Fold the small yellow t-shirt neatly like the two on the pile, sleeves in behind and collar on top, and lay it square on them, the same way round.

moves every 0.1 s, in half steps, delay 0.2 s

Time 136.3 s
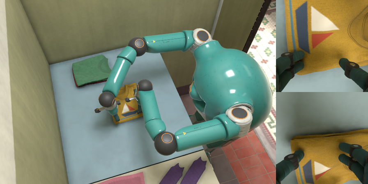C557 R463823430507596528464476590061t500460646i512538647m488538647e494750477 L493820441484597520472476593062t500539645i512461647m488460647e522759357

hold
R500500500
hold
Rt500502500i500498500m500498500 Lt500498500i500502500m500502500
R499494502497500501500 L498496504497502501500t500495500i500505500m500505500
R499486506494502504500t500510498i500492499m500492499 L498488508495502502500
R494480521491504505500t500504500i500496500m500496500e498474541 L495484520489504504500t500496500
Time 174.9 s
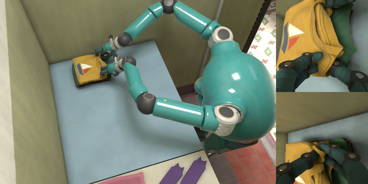C557 R437819523433572516574563524000t500488645i512503647m488508645e535747547 L447817491437572529578558525000t500510645i512494646m488491644e504760403

R501510503
hold
hold
hold
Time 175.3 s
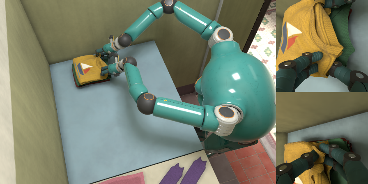C557 R437820523432572516573564523000t500488645i512503647m488507645e536748547 L447818491437571529577558525000t500509645i512494646m488490644e504760403

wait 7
R497506501t500523487i500480488m500486493 L497508501t500478487i500517491m500514494
R493502501t500511493i500494494m500496497 L496506500t500490494i500505496m500505498
R491502500t500495499i500513499m500510501 L494506499t500508499i500489500m500492501
R492500498501500498500t500486501i500518500m500517502 L494504499t500516501i500482501m500485502
R494500499t500485502i500522501m500518503 L492502498t500518501i500481501m500485502
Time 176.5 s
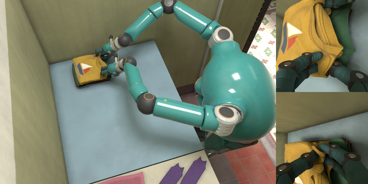C557 R437820523433572516574563523001t500488644i512504646m488508644e535748547 L447818491437572529578558525002t500510644i512492645m488489645e504760403

R494500499t500486501m500519503 L495500497t500518502i500484501m500487501
R497500501501500498500t500495500i500507500m500518503 L498500499t500517502i500494500m500495500
R499502502t500500499m500518503 L500502500500500496500t500516503i500500501m500499500
R504502502501500494500t500502500m500517503 L504502502t500509503i500501500
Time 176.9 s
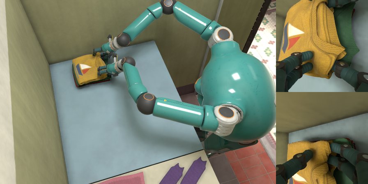C557 R435819522433572516574563524032t500472646i512525647m488518644e534747546 L445817490437572529578558525030t500521643i512473646m488473646e504760403

R507502504502500492500t500502500m500516503 L509502504501500494500t500499501i500503499m500503499
R513502506504500493500m500515503 L514502507502502492500t500493500i500505499m500506499
R517504506504500491500 L517502506502500492500t500491498i500506498m500507498
R520504505504500488500 L519500507504500491500t500496499i500504499m500504499
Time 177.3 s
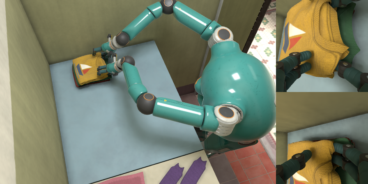C557 R436818522436575517576560524035t500473645i512525647m488526646e535746546 L447817490440574530580555526031t500523644i512474646m488474646e504759403

R521506506504500488500i500499500m500506501 L519500507504500491500t500501501i500501501m500501501
R515506505t500504499i500496499m500498499 L512500504i500499501
Rt500507499i500494499m500494499 Li500500501
R501504503501500498500 Lt500500501
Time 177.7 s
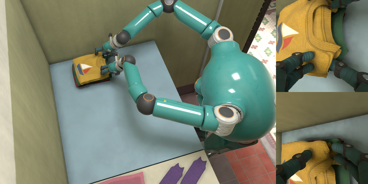C557 R440818523441578519580554526036t500474645i512525647m488529647e536745546 L451817492444577532583549527023t500518644i512478646m488478646e504759402

hold
R500500500i500498500m500498500
Lm500501500
Rt500499500
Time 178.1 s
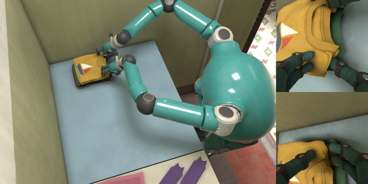C557 R441818524442579519581553526024t500480644i512519646m488523646e536745546 L451817492444577532583549527024t500519645i512478646m488478646e504759402

hold
Rt500499501
Ri500501501
hold
hold
hold
Ri500499500 Lt500501500
hold
hold
hold
hold
Rm500500501
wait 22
R510500503501500494500 L512500504501500494500i500499500
R521498506503500490500t500497500i500504500m500502500 L522498509503500490500t500504500i500497500m500498500
R526494506504500488500t500493500i500507500m500504500 L526496511504500488500t500508500i500495500m500495500
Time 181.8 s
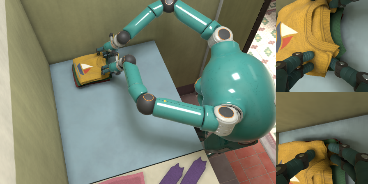C557 R441818524442579519581553526025t500479645i512519647m488523647e536744546 L451817492445577532583549527024t500520645i512478646m488478647e504759402

R526494506504500487500t500492500i500508500m500505500 L525492508504500488500t500509500i500494500m500494500
R524492505504500487500i500506500 L523490507504500488500i500496500m500495500
R523490507504500488500 L521490506503500490500
R521490506503500490500 L521490506504500491500
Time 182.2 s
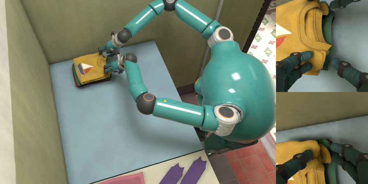C557 R447817525449584521585545527036t500473645i512526647m488526647e537742547 L457816494452581534587540528037t500527645i512473646m488473647e504758402

R520490505503500490500 L519490507504500491500
R516492504503502490500 L517492506502500492500
R513492504504502493500 L513492504501500494500
R510494503502500496500 L510494503m500501499
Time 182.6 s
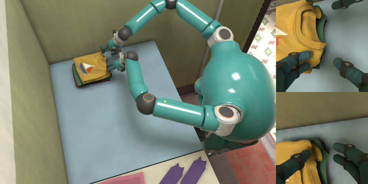C557 R451815526456587523588537528040t500471645i512528647m488528647e538740548 L461814495457583536590534529041t500529645i512472646m488471647e504758402

R505496503501500498500 L506496501501500498500
R502498501501500498500 Lm500502499
L500500500m500502500
hold
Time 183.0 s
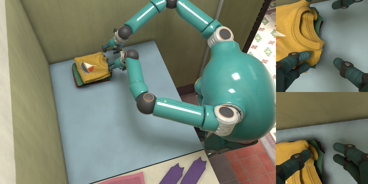C557 R453814527459588525590534528040t500471645i512528647m488528647e539739548 L463813496459584536590531529041t500529645i512472646m488471646e504757401

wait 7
Lm500501500
Lm500501501
hold
hold
R500494500e502490496 L500494500m500500499
R500488500 L500488500m500500499
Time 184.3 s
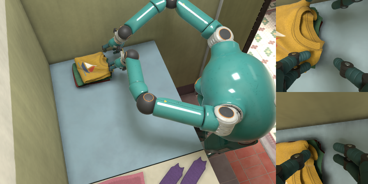C557 R453814527459588525590534528040t500471645i512528647m488528647e539739548 L463813496460584536591531529040t500529645i512472646m488472647e504757401

R500484500 L501482498
R500482500 L501478498
R500480500 L501478498
R500478500 L501478498
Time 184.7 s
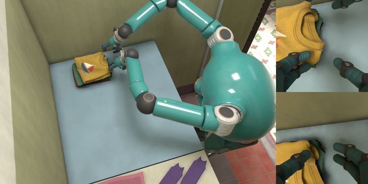C557 R453811527459588525590534529040t500471645i512528647m488528647e539737547 L463810496460584536591531529040t500529645i512472646m488472646e504756401

R500486500 L501486498
hold
R500500500 L500500500
hold
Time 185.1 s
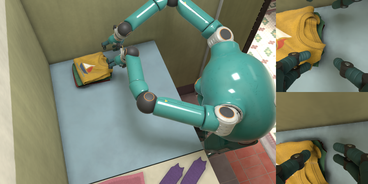C557 R453808527459588525590534528040t500471645i512528647m488528647e540736548 L464806495460584536591531529040t500529645i512472646m488472646e504754401

R500498500t500496500i500504500m500504500 L500498500t500505500i500495500m500495500
R500488500t500488500i500513500m500513500 L500490500t500510500i500490500m500490500
R500478500t500480500i500520500m500520500 L499480497
R498472499t500475500i500525500m500526500 L496476494501500503500
R495470497t500480500i500520500 L493476492502500505500m500497500
R485468490i500512499m500512499 L480476486500502509500
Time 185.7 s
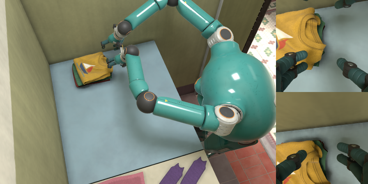C557 R453805527459588525590534528069t500456646i512542647m488542647e540735547 L464803495459584537590531529057t500538645i512464646m488464646e504752400

R474466485 L469478478501502512500
R467468481t500499500 L457480470501502512500
R462470481 L452482467502502510500
R462476481 L452488467502502510500
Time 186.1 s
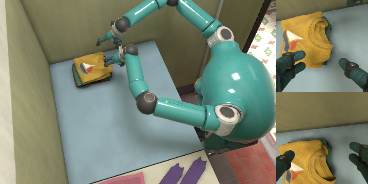C557 R449798525459588524590534528100t500441646i512558647m488558647e538733543 L458798491454580538588538528059t500539645i512463646m488463646e504750395

R464484482 L455494469501502512500
R469490487 L460498473500502513500
R472494489499500502500 L465500480500502513500
R474496489498500504500 L470502485500502513500
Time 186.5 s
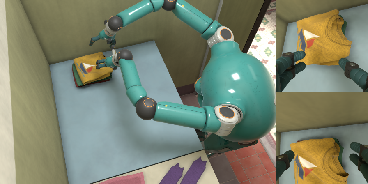C557 R441793521459588525590534528100t500441646i512558646m488558647e532735535 L448796484448576539585544527059t500539645i512463646m488462646e503751390

R476496490 L470504488501502512500
R479498494 L470506488501502512500
R481500493499500502500 L474506489501502512500
R483500494 L478506491500502509500
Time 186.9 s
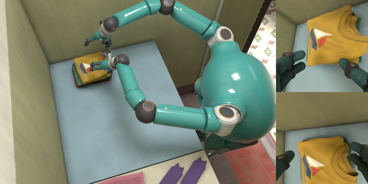C557 R435792519457587524589536528100t500441646i512558646m488558647e529737530 L441796481442571540581552526059t500539645i512463646m488462646e503753387

R485498495499500502500 L481508493499502506500
R487498496 L483508494499502506500
R490500497501500503500 L487506496502502505500
R494500499 L492504498501500503500
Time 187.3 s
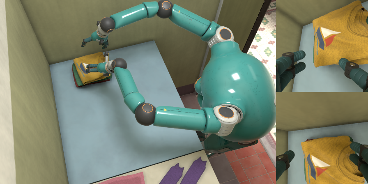C557 R431792518457587523589537528100t500441646i512558646m488558647e527738527 L436797479438567541578557525059t500539645i512463646m488462646e503754386

hold
hold
hold
L492500498501500503500
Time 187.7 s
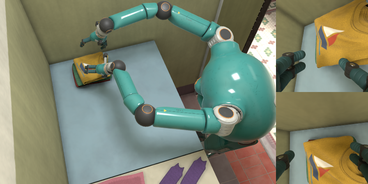C557 R430792517456586524588537528100t500441646i512558646m488558647e527738526 L434798479437566541577559525059t500539645i512463646m488462646e503755386

L483502498501502503500
L476506499501502503500
L471506499502502505500
L468508497502502505500
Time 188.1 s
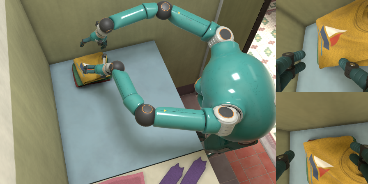C557 R430792517456586524588537528100t500441646i512558646m488558647e527738526 L431799479436564542576560524059t500539645i512463646m488462646e503756387

L466510497502502505500
L465512498501504507500
L467512499503504508500
L470514497503504508500
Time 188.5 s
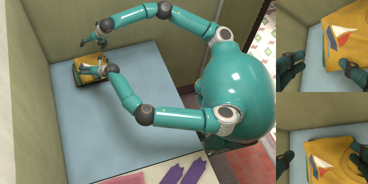C557 R430792517456586524588537528100t500441646i512558646m488558647e527738526 L424801478434561544574563523059t500539645i512463646m488462646e502759389

L473516496503504508500
L479518498501502507500
L485522499
L487526498
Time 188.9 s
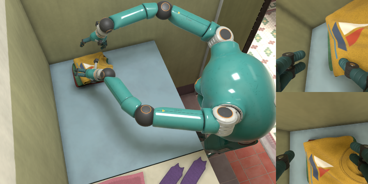C557 R430792517456586524588537528100t500441646i512558646m488558647e527738526 L418804478432557547571567522059t500539645i512463646m488462646e502763390

L490528497502500501500
L491522500
L487516498
L487510498
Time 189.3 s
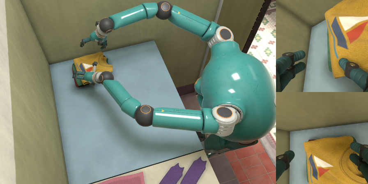C557 R430792517456586524588537528100t500441646i512558646m488558647e527738526 L416809478432556547571567523059t500539645i512463646m488462646e502767392

L486508497
L485504499
L485504499
L485502499
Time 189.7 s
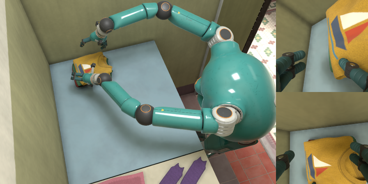C557 R430792517456586524588537528100t500441646i512558646m488558647e527738526 L413811477432556547571567523059t500539645i512463646m488462646e503768395

L485502499t500500501
L485502499
L485504499
L487504500
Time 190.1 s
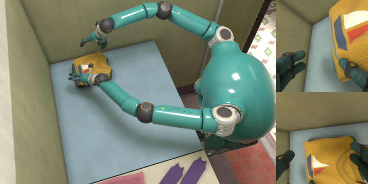C557 R430792517456586524588537528100t500441646i512558646m488558647e527738526 L410811477432556547571567523060t500539646i512463646m488462646e503769398

R500500500 L489504499t500501500
L491502500
L494502499
L494502499
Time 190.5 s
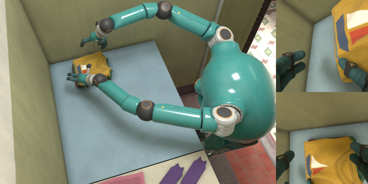C557 R430792517456586524588537528100t500441646i512558646m488558647e527738526 L408812477432556547571567523059t500539646i512463646m488462646e504771401

hold
hold
L500502500
hold
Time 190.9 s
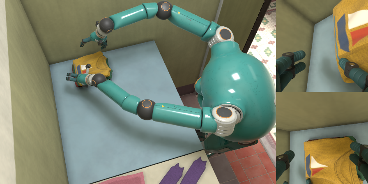C557 R430792517456586524588537528100t500441646i512558646m488558647e527738526 L407812477432556547571566523060t500539646i512463646m488462646e504771402

Lt500501499
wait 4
Lt500501501
hold
hold
hold
L498504499
L498508499t500502500
L496512500
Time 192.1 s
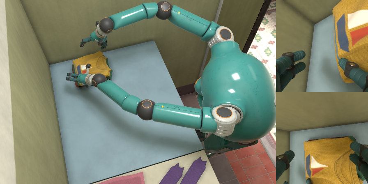C557 R430792517456586524588537528100t500441646i512558646m488558647e527738526 L407812477432556547571567523059t500539646i512463646m488462646e504771402

L496516500
L496518498
L495520497
L495522497t500505501
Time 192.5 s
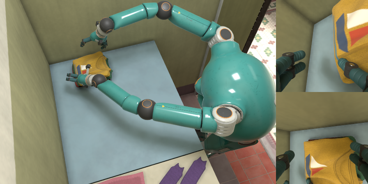C557 R431791517456586524588538528100t500441646i512558646m488558647e527738526 L407813477432556548571566523057t500537645i512463646m488462646e504772402

L495522497
Lt500508502
L495520497t500510502
Lt500511502
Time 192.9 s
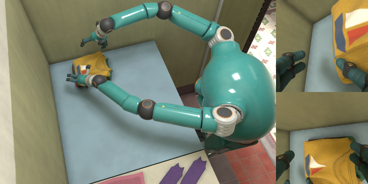C557 R431792517456586524588538528100t500441646i512558646m488558647e527738526 L407814477432556548571566524054t500534645i512463646m488462646e505773403

Lt500513502
Lt500514501
Lt500514501
Lt500515501
Lt500516501
Lt500516501
Lt500517501
Lt500517501
Lt500518501
hold
Lt500519500
L496524500
L496522500t500519500
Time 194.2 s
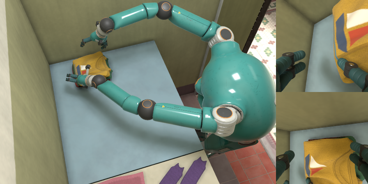C557 R431791517456586524588538528100t500441646i512558646m488558647e527738526 L407813477432556548571566524057t500537645i512463646m488462646e505772403

L498520499
L498514499t500519500
L498510499
L500504500t500517500
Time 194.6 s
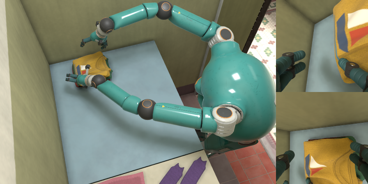C557 R431792517456586524588537528100t500441646i512558646m488558647e527738526 L406813477432556548571566524060t500539645i512463646m488462646e504772403

L502500501
L503494504t500513499
L503488504t500510499
L504484502t500506499
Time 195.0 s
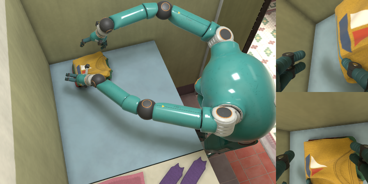C557 R430792517456586524588537528100t500441646i512558646m488558647e527738526 L406811476432556547571567524067t500547646i512463646m488462646e504771402

L502478501t500501500
L504474500500500500500t500497500
L509472500501498494500t500491500
L517470497499498488500t500489500
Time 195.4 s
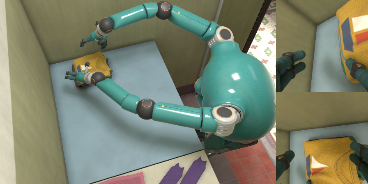C557 R430792517456586524588537528100t500441646i512558646m488558647e527738526 L407806477432556547571567523071t500551645i512463646m488462646e504768401

L529468496500498487500t500491500
L538472494500498487500
L545480495500498487500
L546486498500496487500
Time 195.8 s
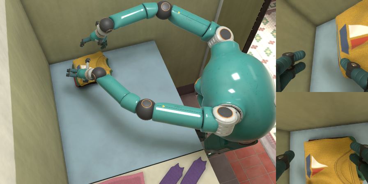C557 R430792517456586524588537528100t500441646i512558646m488558647e527738527 L412800476436562546576560524061t500540645i512463646m488462646e503762396

L544496502501498485500e498478481
L541500507501498485500e501480489
L540500509500498487500
L542502510500498487500
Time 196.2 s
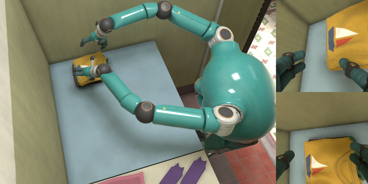C557 R430791517456586524588537528100t500441646i512558646m488558647e527738526 L422798476442568545581552526060t500540645i512463646m488462646e503757391

L542502510499498488500
L541500511501500489500
L539500512501500489500
L534502512500498491500
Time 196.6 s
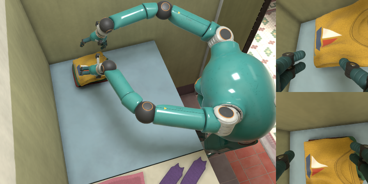C557 R430792517456586524588537528100t500441646i512558646m488558647e527738526 L431798478448573544585545527060t500540645i512463646m488462646e503754389

L531502513500498491500
L526502511499500493500
L522500509501500494500
L517500506500500496500
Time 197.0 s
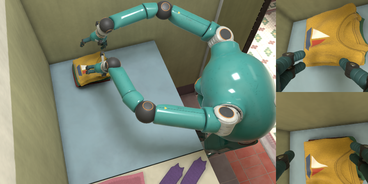C557 R430792517456586524588537528100t500441646i512558646m488558647e527738526 L438799481452576544588539528060t500540645i512463646m488462646e503753389

hold
hold
hold
R504500502 L498504504502500496500t500504500i500495500m500495500
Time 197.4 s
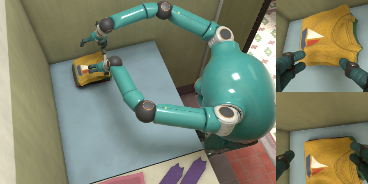C557 R430792517456586524588537528100t500441646i512558646m488558647e527738526 L441798482453577544588538528060t500540645i512463646m488462646e503752389

R510500503 L496508507503500495500
R513500504 L494512508502500492500t500504500i500495500
R515502505501500498500 L492512507503500490500
R517502506 L491514509504500487500
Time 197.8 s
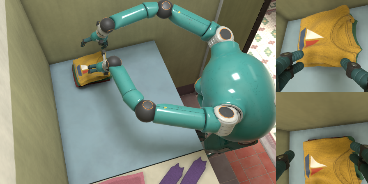C557 R432792518456586524588537528100t500441646i512558646m488558647e528737529 L440800483456578545590534528068t500543645i512458646m488458646e503754391

R521502508499500497500 L491516509504500487500m500499500
R523502507 L492518512505500485500
R525504508501500498500 L493520510505500485500
R525504508502500496500 L494520508506500483500
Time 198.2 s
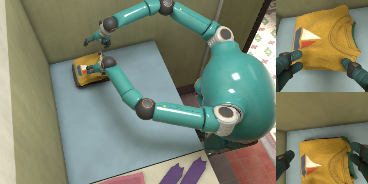C557 R437792519457587524589536528100t500441646i512558646m488558647e531736533 L438803485465581547593523529070t500544645i512457646m488458646e503758396

R525504508e514486516 L494520504506498483500
R526504506501500498500 L496520503504500487500
R527504509501500498500 L499522502502500492500
R525506508502500496500 L500522500
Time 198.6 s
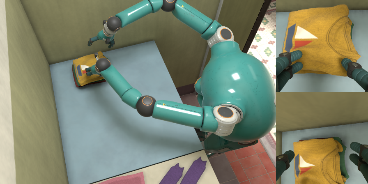C557 R442793521458588525589535528100t500441646i512558646m488558647e534733537 L438808486475582551595510530070t500544645i512457646m488457646e504762402

R523506507 L498518499
R522506504499500497500 L498516499
R521504506499500497500 L500516500
R518504504 L500516500
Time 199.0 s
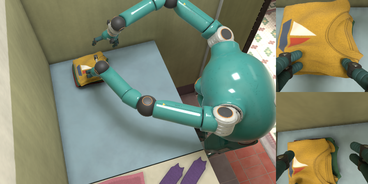C557 R448794522460588525590533529100t500441646i512558646m488558647e537732541 L437812486476583551595509530070t500544645i512457646m488457646e504765403

R515506505501500498500 L500514500
R513506504 L500510500
R510504503501500498500 L500508500
R506502501
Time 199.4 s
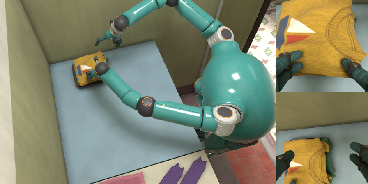C557 R451795523461589525590532529100t500441646i512558646m488558647e539732543 L437815486476583551595509530070t500544645i512457646m488457646e504766403

R502500501
hold
hold
hold
L500504500
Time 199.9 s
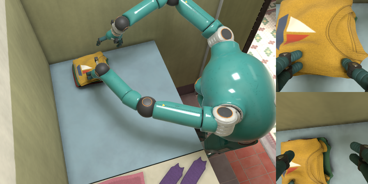C557 R452795523462589525591531529100t500441646i512558646m488558647e539731544 L437815486476583551595509530070t500544645i512457646m488457646e504766403

L499506502
L499506502
L500506500
Lm500500501
Lt500500501
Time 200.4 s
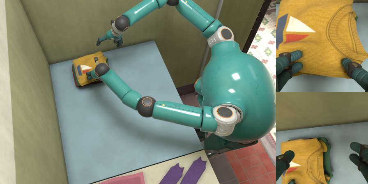C557 R452795523462589525591531529100t500441646i512558646m488558647e539731544 L437816486476583551595509530070t500544645i512457646m488457646e504767403

hold
L500504500500500500500
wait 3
L500506500
Lt500500499m500500499
hold
L497506501
Lm500501500
